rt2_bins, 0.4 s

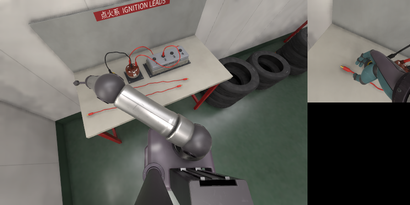R 503 561 81, -3 15 -99, 99 15 -1, 28, tips 15 25 124, 24 68 125, 7 68 125, -10 40 66, -22 39 60. Base. Camera 4 157 837, 43 -1 -90, -2 -100 0

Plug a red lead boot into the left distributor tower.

0 128 129 127 128 128 128 179 128 128 128 128 128 128 128 128 128 128 128 128 128 128 128 128 128 128
